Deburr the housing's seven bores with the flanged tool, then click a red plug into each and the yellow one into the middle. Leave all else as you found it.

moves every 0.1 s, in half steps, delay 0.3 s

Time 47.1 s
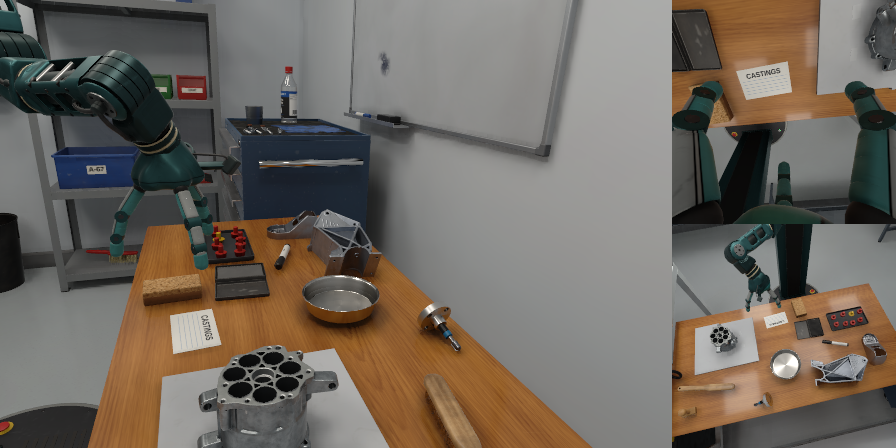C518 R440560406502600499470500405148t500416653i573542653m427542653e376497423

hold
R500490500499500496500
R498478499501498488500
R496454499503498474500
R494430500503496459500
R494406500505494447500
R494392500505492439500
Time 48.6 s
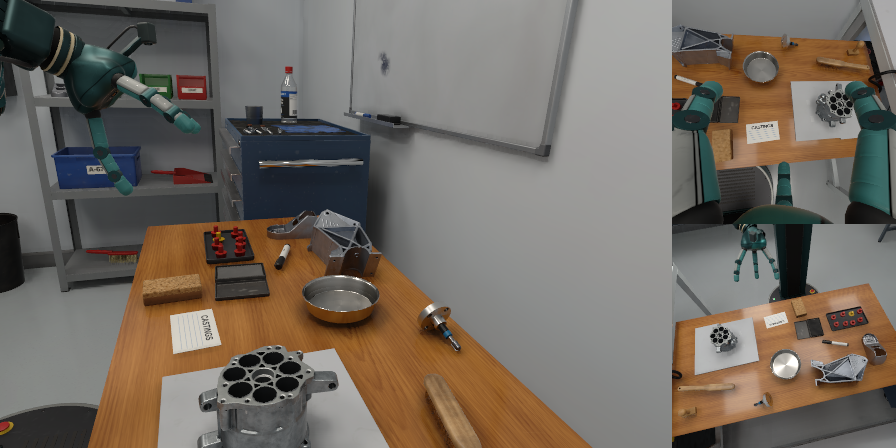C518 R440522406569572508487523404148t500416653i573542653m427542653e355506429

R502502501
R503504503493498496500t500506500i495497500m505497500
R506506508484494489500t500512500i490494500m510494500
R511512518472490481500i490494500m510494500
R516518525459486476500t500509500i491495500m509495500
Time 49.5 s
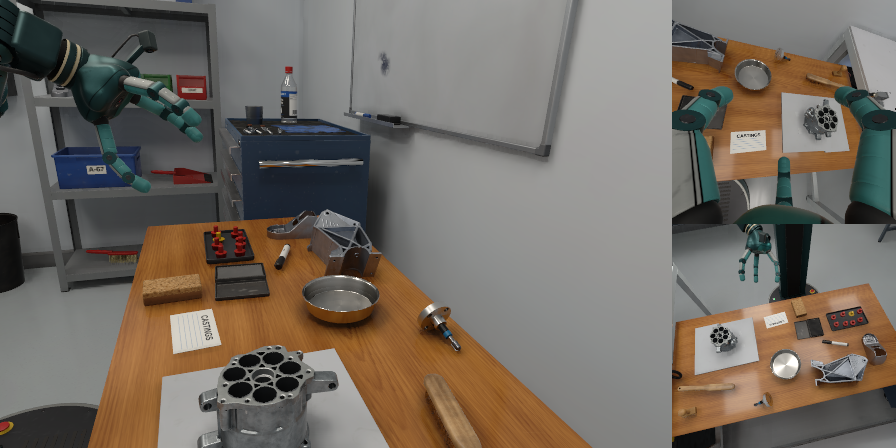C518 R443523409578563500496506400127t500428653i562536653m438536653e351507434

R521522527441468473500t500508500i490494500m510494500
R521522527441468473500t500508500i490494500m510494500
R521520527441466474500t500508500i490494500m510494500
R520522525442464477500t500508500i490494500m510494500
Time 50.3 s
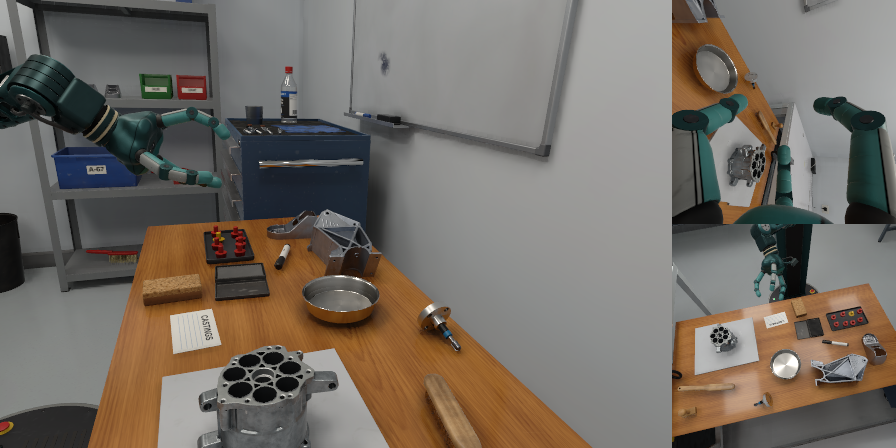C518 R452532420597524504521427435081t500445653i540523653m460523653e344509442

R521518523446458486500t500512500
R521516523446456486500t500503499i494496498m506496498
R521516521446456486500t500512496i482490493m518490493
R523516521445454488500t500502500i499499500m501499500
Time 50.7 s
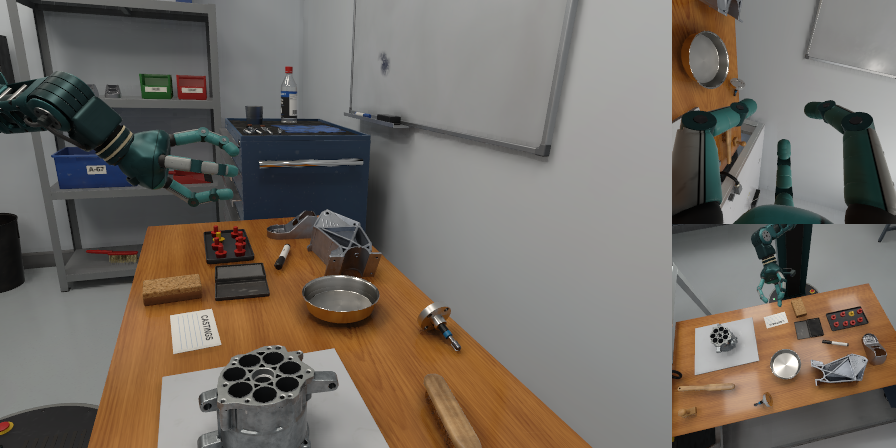C518 R457535426596516525522405477060t500457653i531518653m469518653e348508440

R523516521445454490500t500510498i492495497m508495497
R522514519446454493500t500498502i509505503m491505503
R521514521448452493500t500499501i507504502m493504502
R523512521448452493500
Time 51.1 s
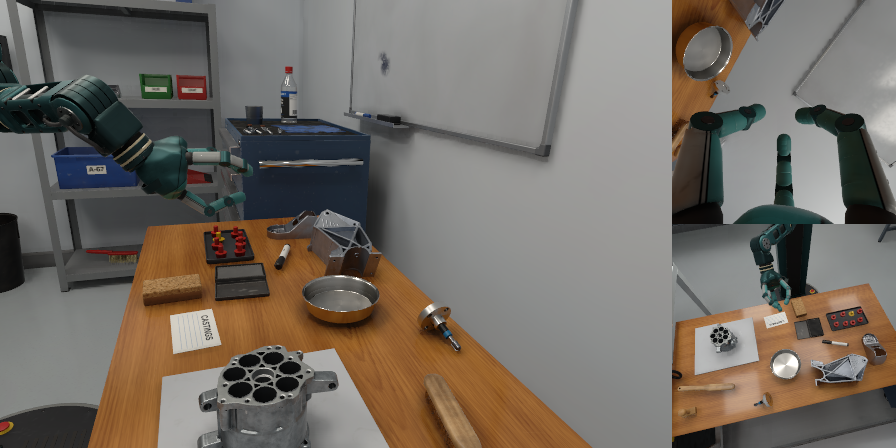C518 R461539431585522547512403522035t500468651i520511649m481511649e355507437

R522512523447452495500
R522512523447452495500
R521512523447450497500
R521512523449452498500
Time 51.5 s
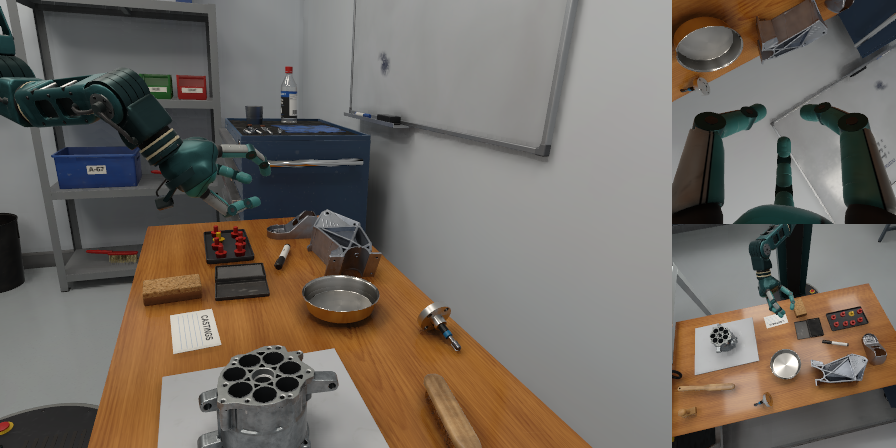C518 R465543436568538563493419558048t500467652i528516652m473516652e364505434

R521512521452454499500
R517512520458460500500
R513506514469470499500
R508504509480482498500
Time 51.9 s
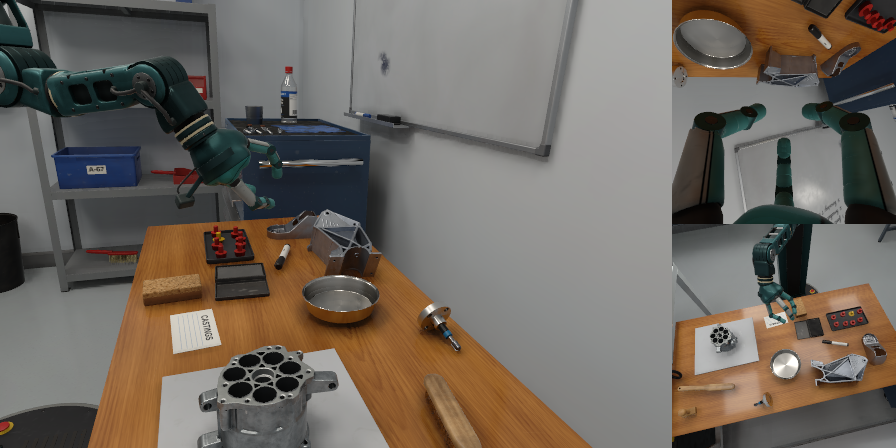C518 R469546441546562564466446577050t500467652i529517653m471517653e373501435

R503502503490492499500
hold
hold
hold
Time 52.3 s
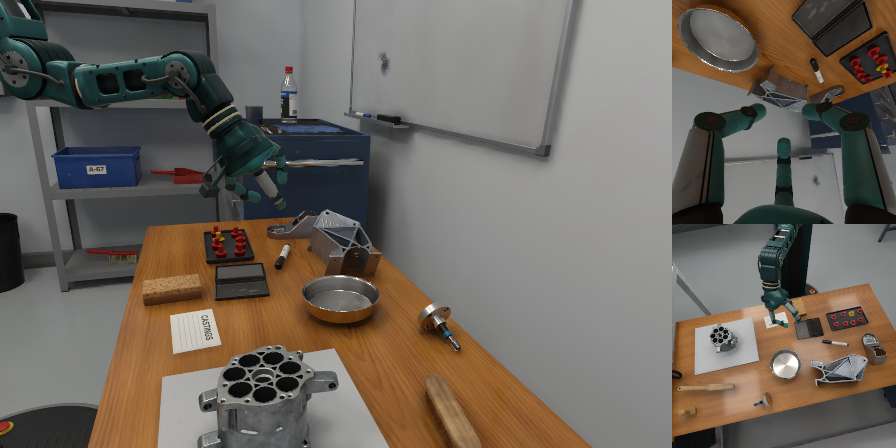C518 R472548443532576557448464577050t500467652i529517653m471517653e379499437

B501500498
B502500491
B505500480
B507500469
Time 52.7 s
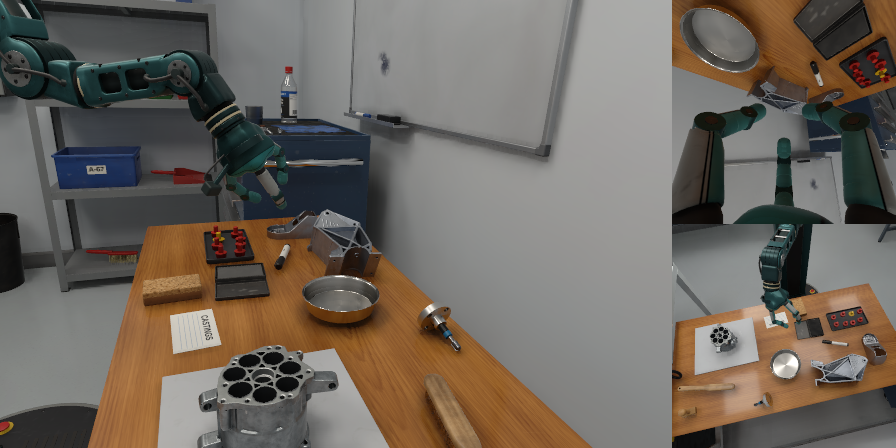C518 R472548443532577556447465577050t500467652i529517653m471517653e379498437

B510500460
R501502498 B513499450
B515499442
R501500498 B516499435
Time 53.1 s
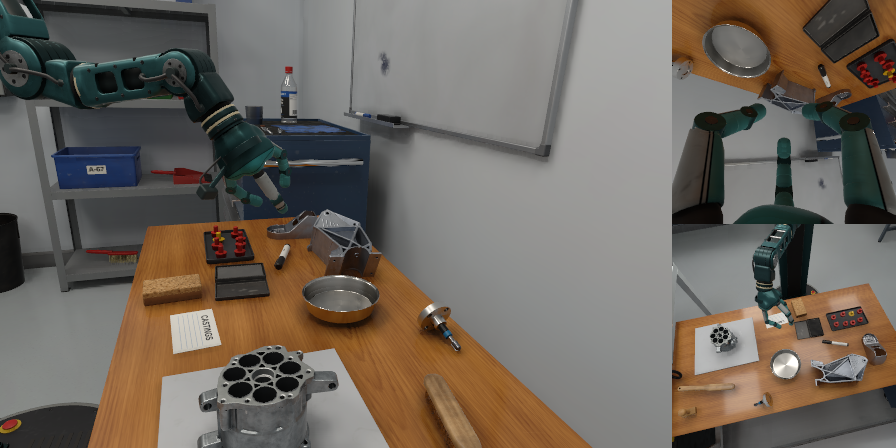C518 R474548434535577554452465581050t500467652i529517653m471517653e381498435

R501500498 B518499430
B519499424
R501500498 B520498420
R501500498 B521498417
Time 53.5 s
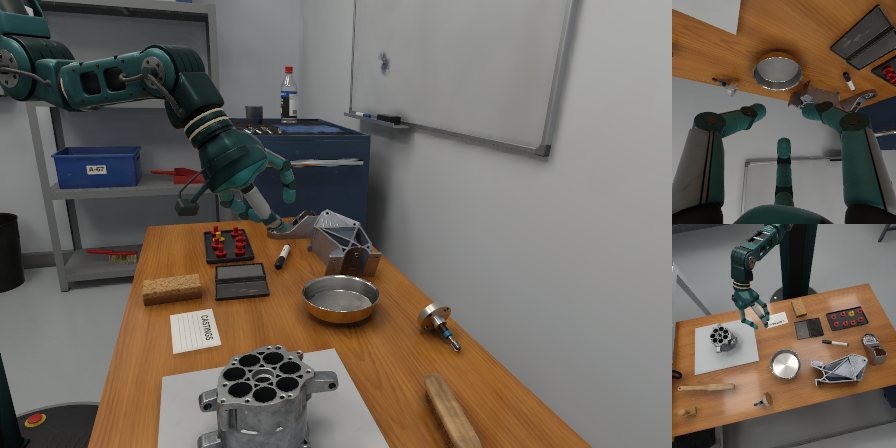C518 R477548409544577547467465588050t500467652i529517653m471517653e385499426

B522498417
B521498418
B520498419
B520498422
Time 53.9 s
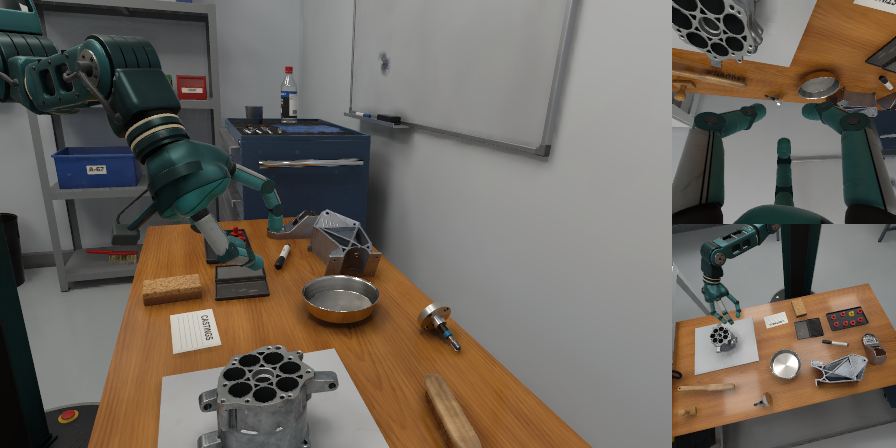C518 R474548375554577535488465593050t500467652i529517653m471517653e389498413

B519498427
B517499432
B515499439
B514499446
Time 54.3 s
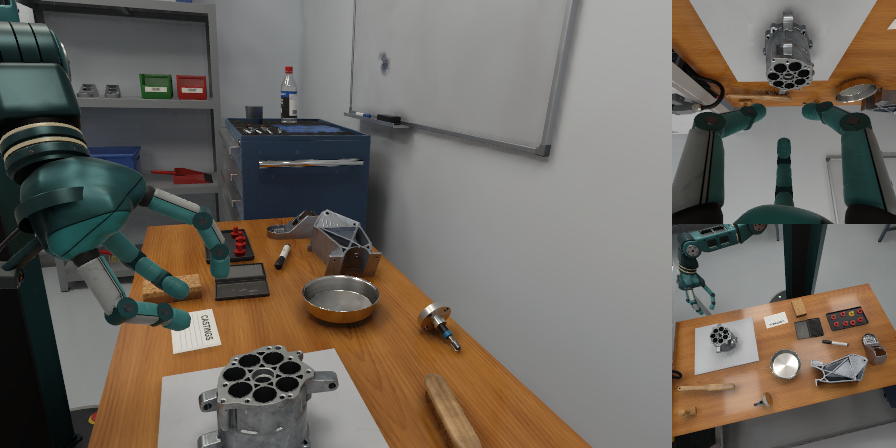C518 R464548342561577522510465593050t500467652i529517653m471517653e389498399

B512499454
R501500502 B509499464
B506499474
B503499484
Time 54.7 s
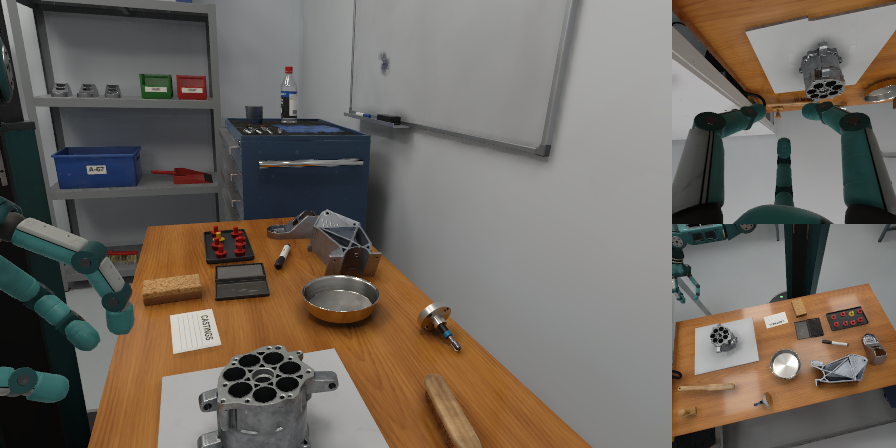C518 R451548320563577511526465590050t500467652i529517653m471517653e388498388

R501498502 B502499495
B502499506
B505500518
B508500531
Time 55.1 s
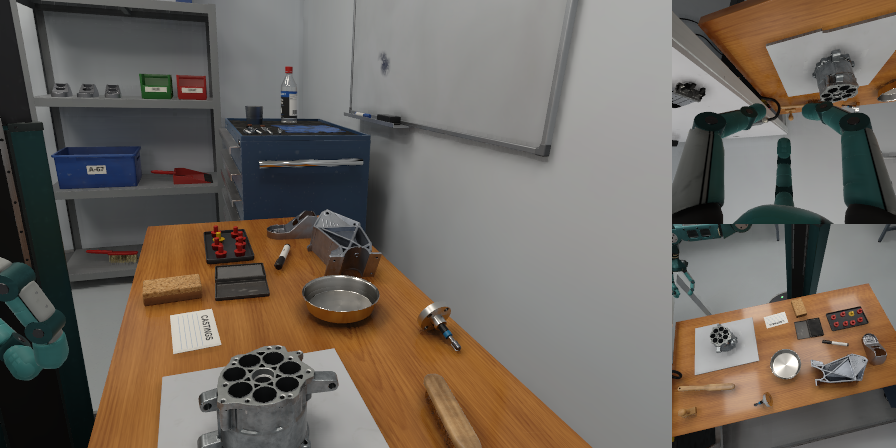C518 R445548312564577507532465588050t500467652i529517653m471517653e386498384

R504502501 B512500543
B515500553
R504502501500498500500 B518500562
R504500501 B519501571
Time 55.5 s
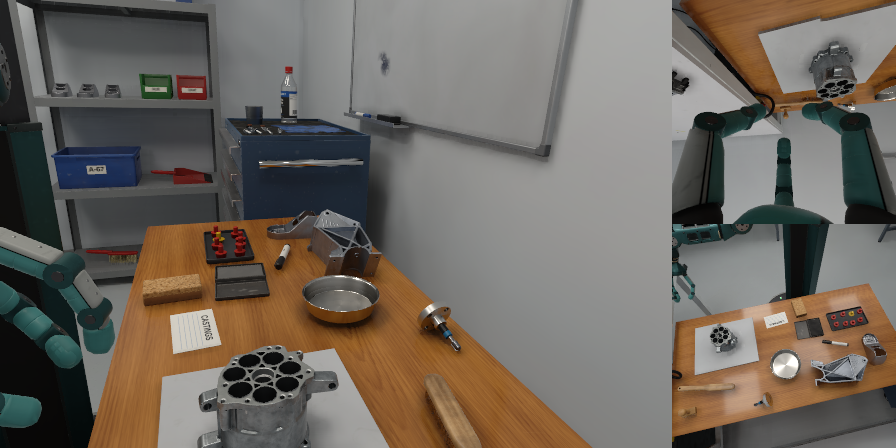C518 R454548317564576510527465590050t500467652i529517653m471517653e390498384

B521501578
B523501582
B524502585
R501500502 B524502588
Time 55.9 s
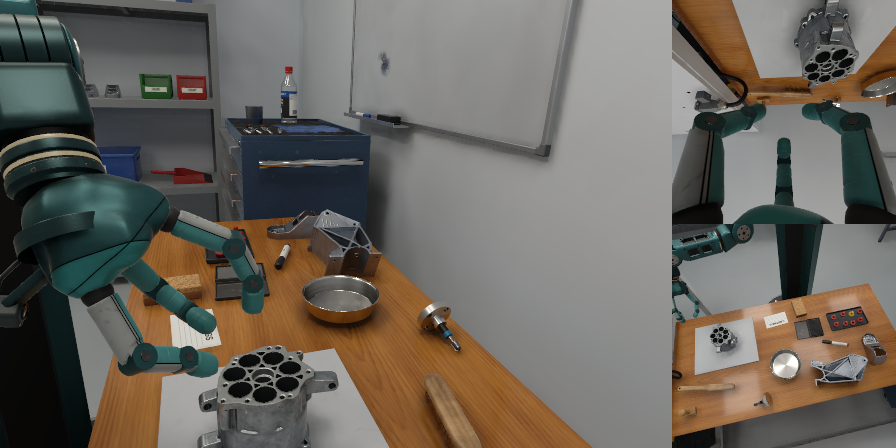C518 R480548333561576522510465593050t500467652i529517653m471517653e403498387

B523502587
B523502583
B522502579
B520502572
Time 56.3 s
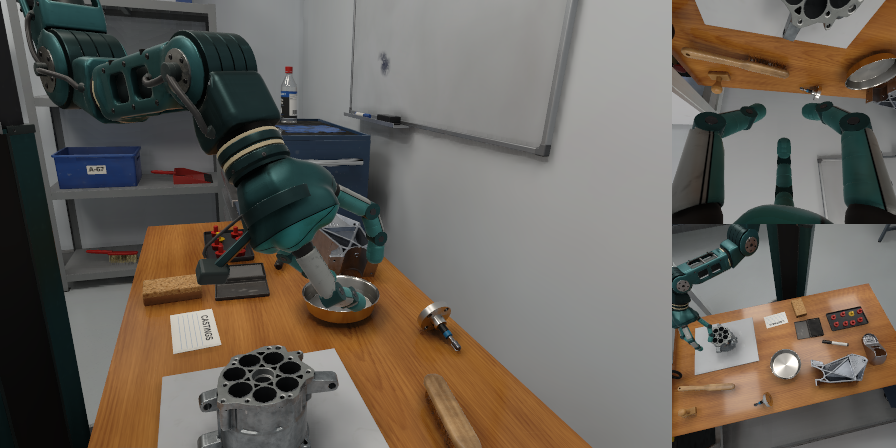C518 R508548360554576536488465593050t500467652i529517653m471517653e421498395

R499500498 B518501565
B516501555
B513501545
B509501534
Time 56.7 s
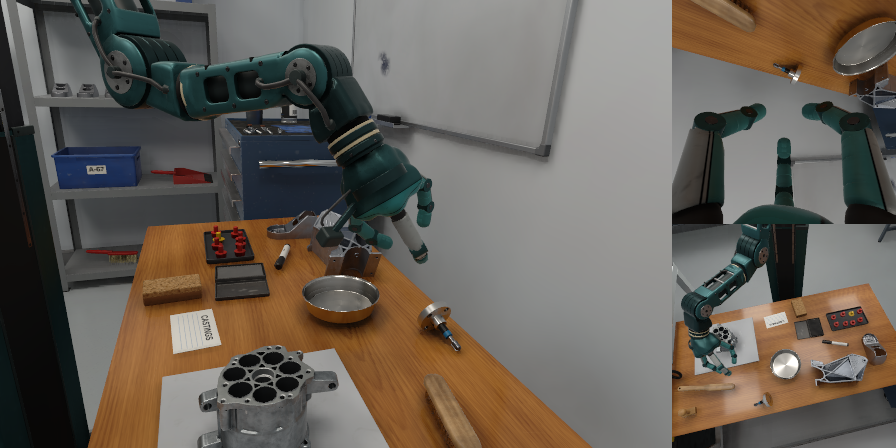C518 R528548391545576546468465588050t500467652i529517653m471517653e435499407

R499498498 B506501521
B503501508
R497498495
hold
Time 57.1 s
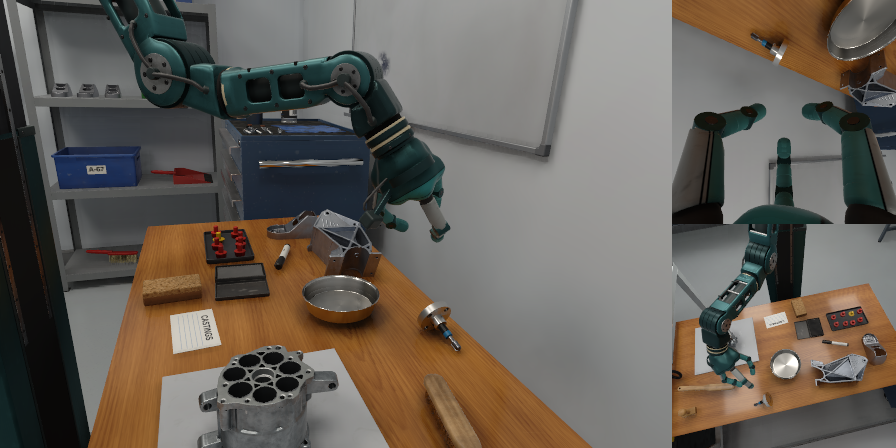C518 R535548409539577551458465584050t500467652i529517653m471517653e442498415

hold
hold
hold
B500500500
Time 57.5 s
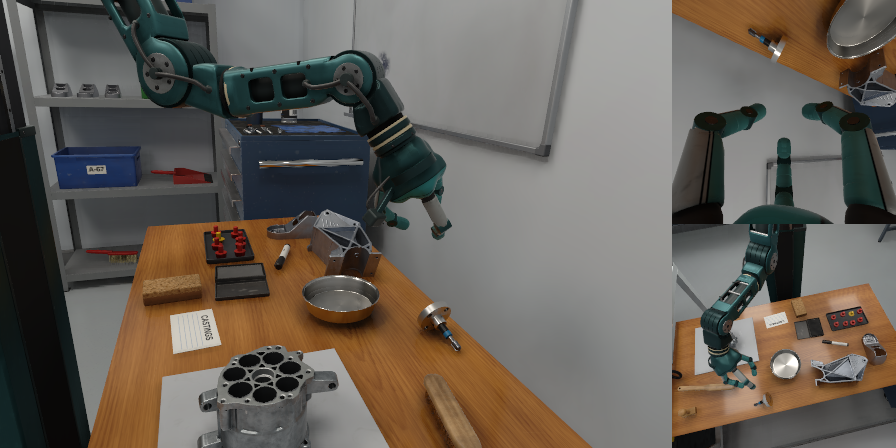C518 R536548410539576552457465583050t500467652i529517653m471517653e443498416

R500506500e500508500
R500520500e500520500
R500536500e500534500
R500548500e500542500
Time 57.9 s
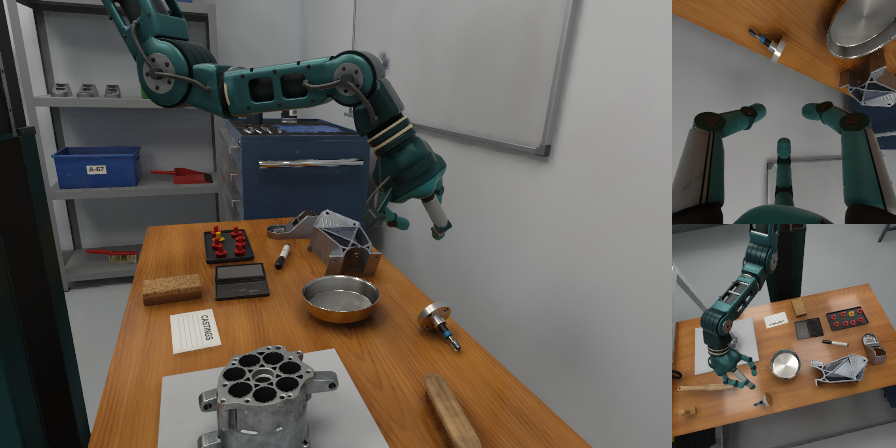C518 R536548410539576552457465583050t500467652i529517653m471517653e443498416

R500554500e500544500
R500548500e500544500
R500544500e500544500
R500544500e500544500
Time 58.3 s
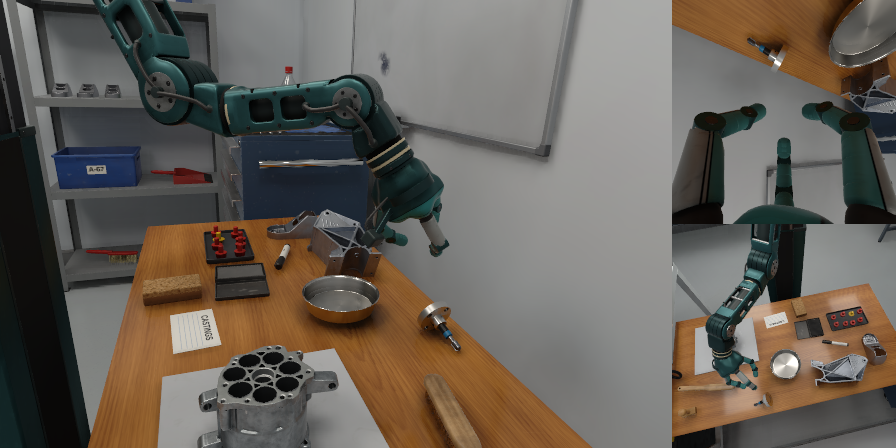C518 R536557410539576552457465583050t500467652i529517653m471517653e443504416

R500544500e500544500
R500540500e500544500
R500542500e500544500
R500540500e500544500
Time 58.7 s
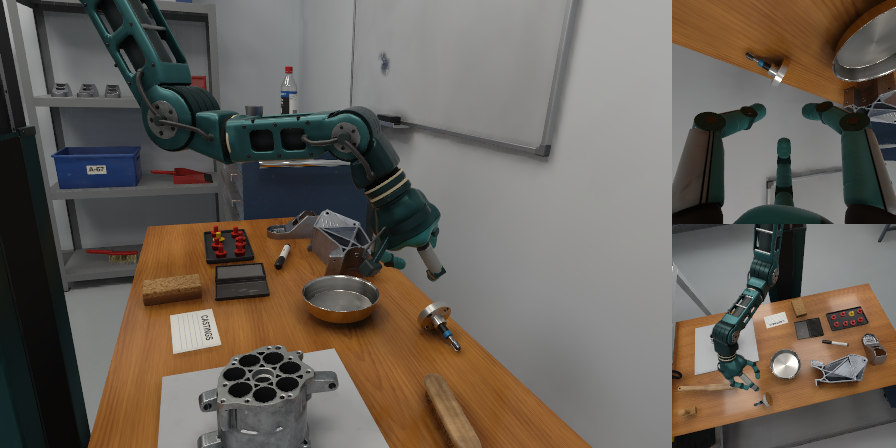C518 R536567410539576552457465583050t500467652i529517653m471517653e443514416

R500528500e500542500
R500512500
hold
hold
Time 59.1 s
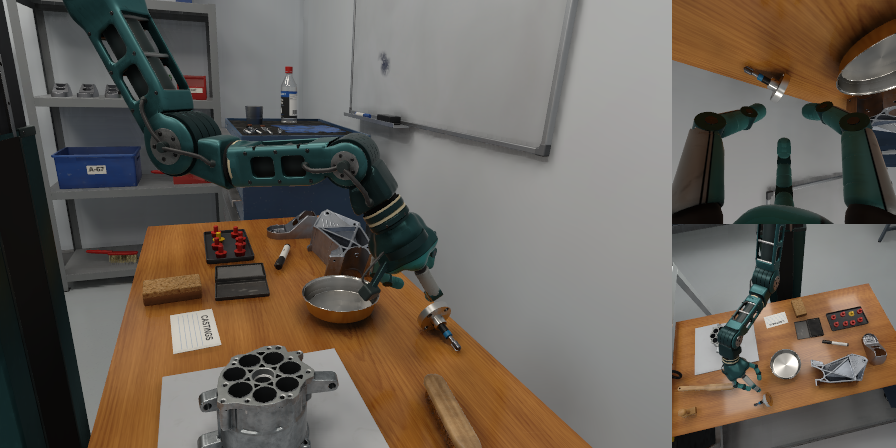C518 R536575410539576552457465583050t500467652i529517653m471517653e443523416

hold
hold
R505508504t500501500i499499500m501499500
R509518511500502500500t500508498i490494497m510494497
R515534519500504500500t500502500i498499500m502499500
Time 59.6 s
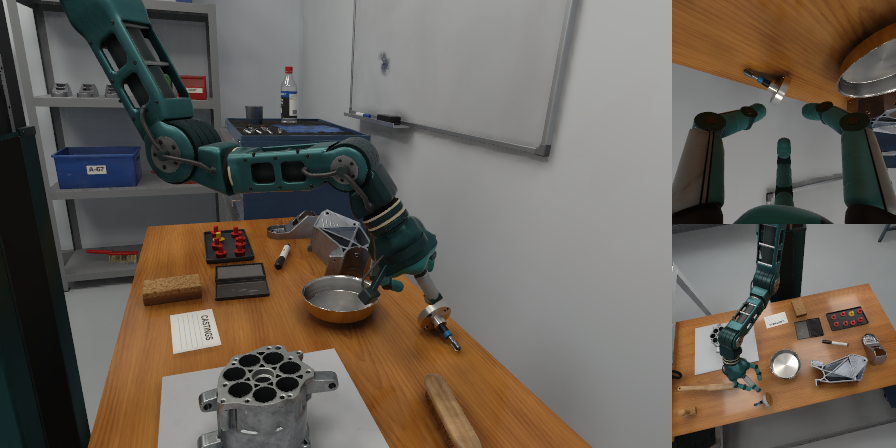C518 R536576410539576552457465583050t500467652i529517653m471517653e443526416

R520544525499504502500t500506499i493496498m507496498
R523548528499504502500t500514495i484491493m516491493
R524546526t500500501i501501501m499501501
R520540525498502499500
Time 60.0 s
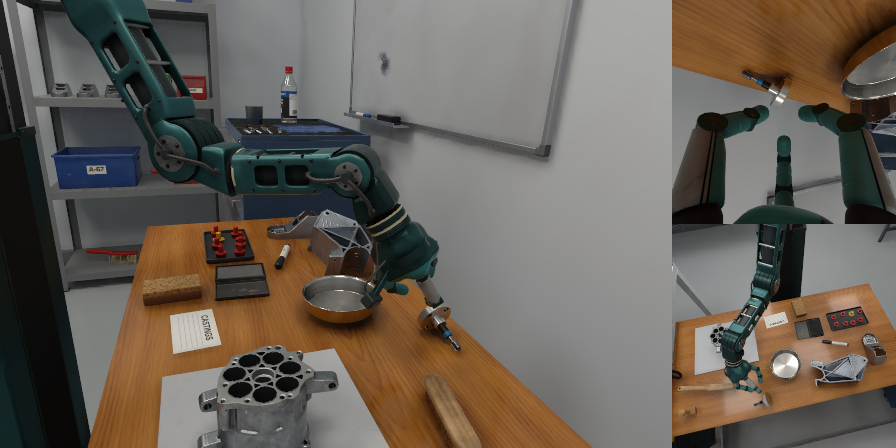C518 R537579412539576551458465584038t500472651i523513651m477513651e444525416

R517532520t500491503
R510522515
R506512508
R503506505
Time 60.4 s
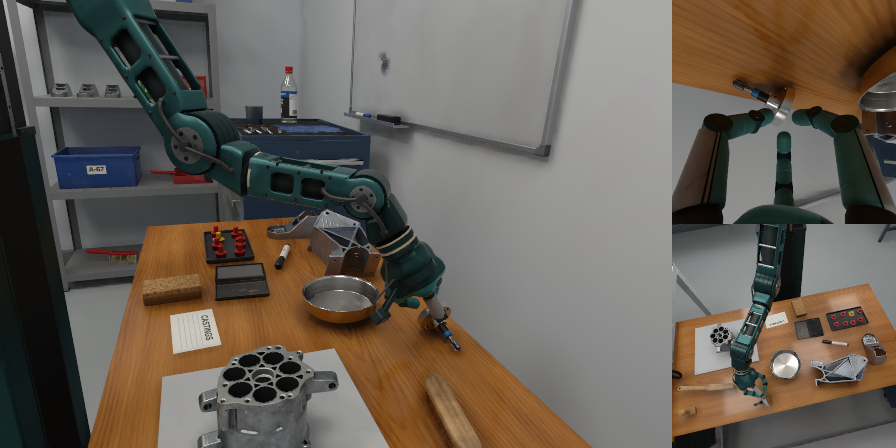C518 R542589417539577550460465585031t500475652i520512651m480512651e450522418

hold
hold
Rt500502500i498499500m502499500
Rt500504500i496498500m504498500
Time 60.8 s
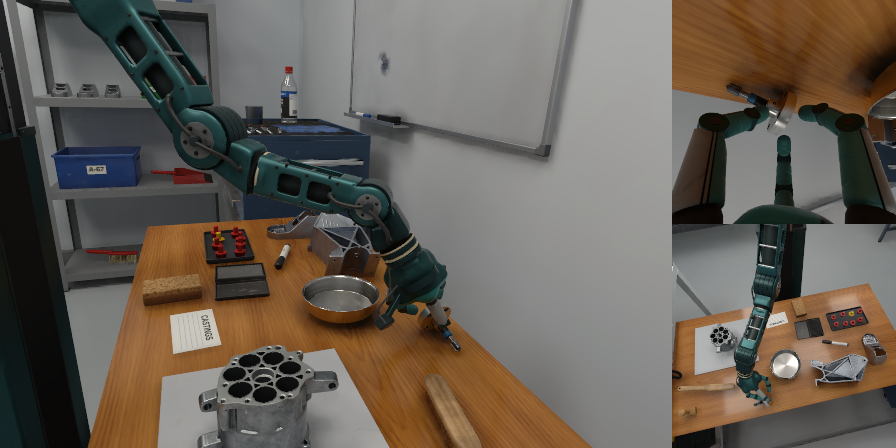C518 R544592419540577550460465585041t500471652i525514652m475514652e453521418

Rt500504500
Rt500504500i496497500m504497500
Rt500504500i496497500m504497500
Rt500504500i496497500m504497500
Rt500504500i496497500m504497500
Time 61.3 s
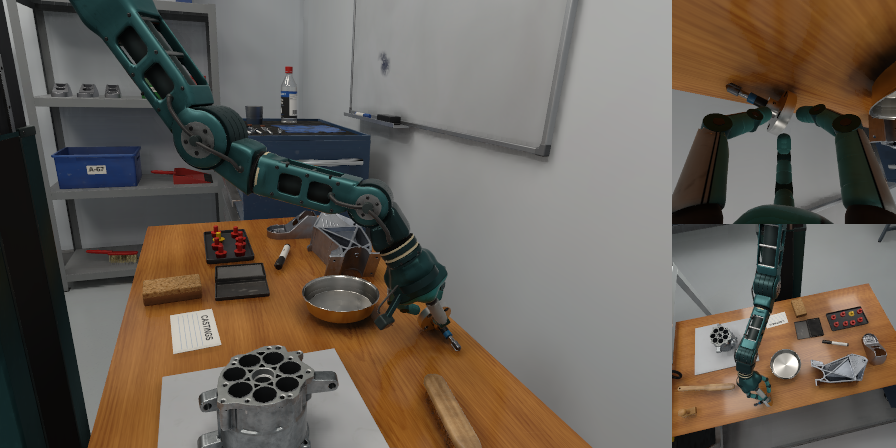C518 R544592420540577550460466585034t500475652i522512652m478512652e453521418

Rt500504500i496497500m505497500
Rt500504500i495497500
Rt500504500i495497500m505497500
Rt500499500i498499500m505497500
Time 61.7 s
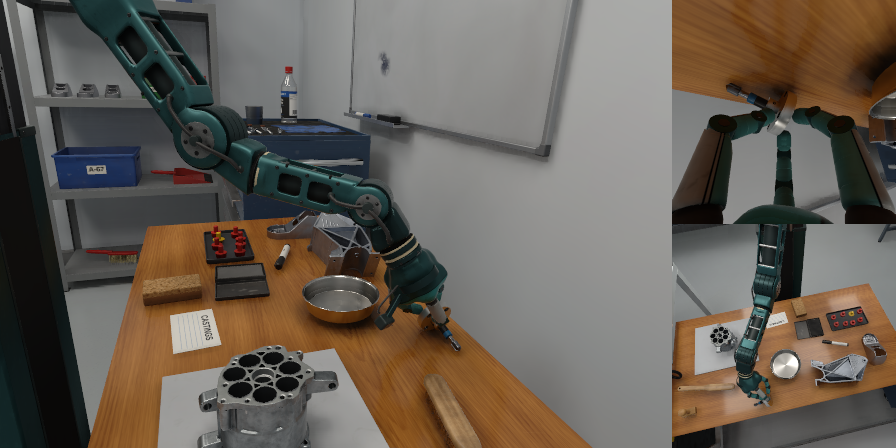C518 R544592420540577550460466585023t500479652i517510653m483510653e453521418

Rt500499500i500500499m506497500
Rm506496499
Rm507496499
Rm507496498
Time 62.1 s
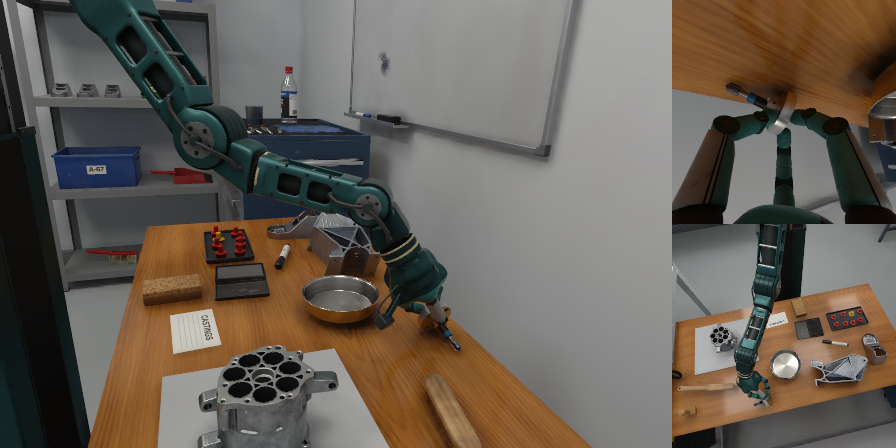C518 R544592420540577550460466585018t500480653i514508653m486508654e453521418

Rm507496498
Rt500511495i489493494m514492491
Rt500521489i477487485m525485480
Rt500529483i469482476m533481470
Rt500529483i477487482m531482472
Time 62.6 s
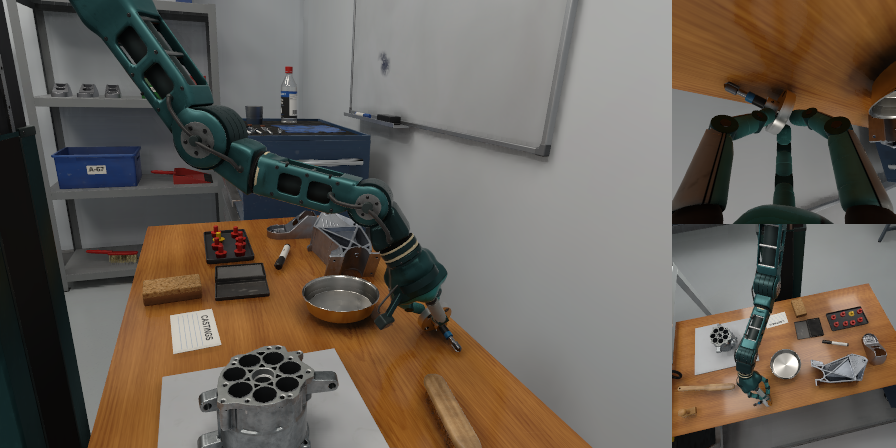C518 R544592420540577550460466585016t500479653i514508652m491505654e453521419

R500496500i479488484m529483474
R500488500i478487482m528483475
R502470499
R501452498502502501500
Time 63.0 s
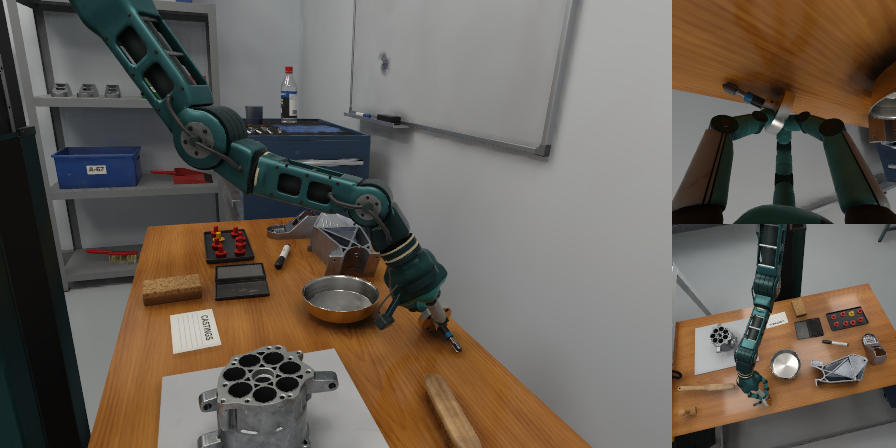C518 R544592420540577550460466585005t500480653i506503648m495503651e453521419

R492430491506506500500
R482414484511512499500
R465404469519522499500
R452400457527530500500
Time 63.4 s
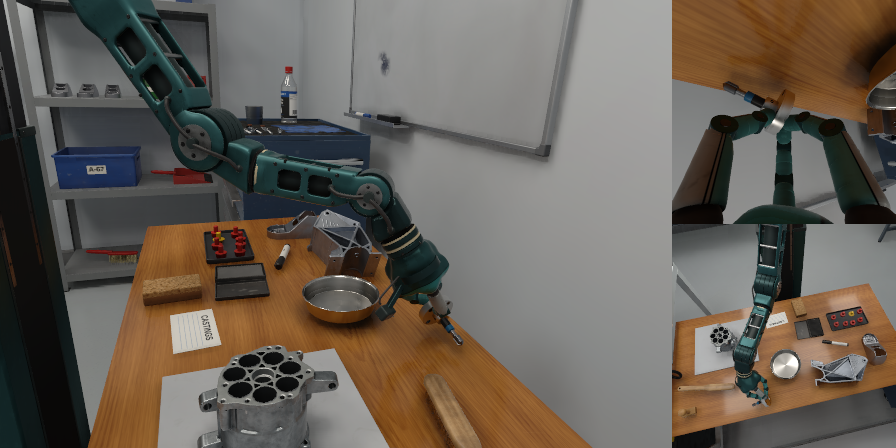C518 R544587419540577550461465585005t500480653i506503648m495503651e451522419

R437406444535538500500i478487481m527483475
R427418435542544500500m527483476
R419438428547550497500m527483476
R414456425548552493500m527483476
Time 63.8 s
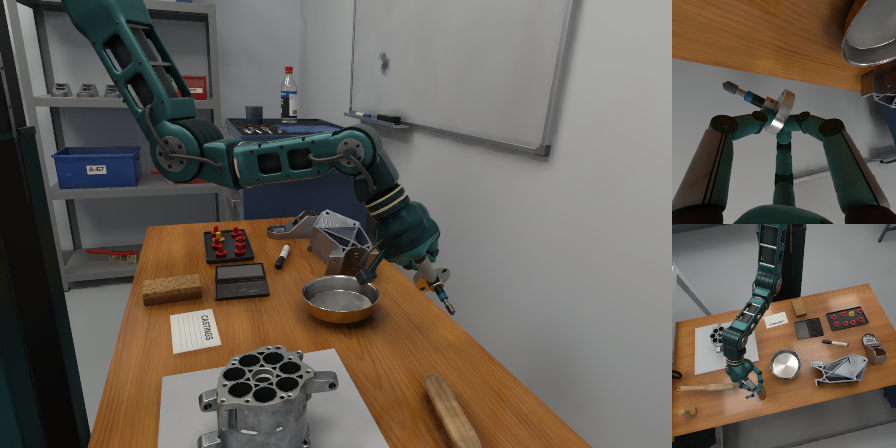C518 R538568413548571552474455585005t500480653i506503648m495503651e443526417

R408474421550552492500m526483476
R405486418551552490500m526483477
R402494415550552485500m526483477
R400496415549550481500m526483477
